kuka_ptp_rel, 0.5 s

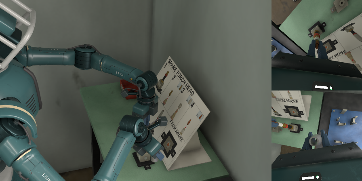R joints 47 46 -40 112 -126 85 24, 524 -206 215, 49 20 -85, 38 -92 0, 26. L joints 80 5 -80 62 -103 94 8, 540 -3 173, 0 0 -100, 75 66 0, 11. Torso joints 441. Base. Camera 147 -1245 1239, 22 79 -57, 97 -26 2

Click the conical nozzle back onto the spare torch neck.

R: GRIP(0.0)
L: PTP_REL {A1 1.71, A2 0.33, A3 -3.15, A4 0.18, A5 2.88, A6 -1.86, A7 -59.02}
L: GRIP(0.0)
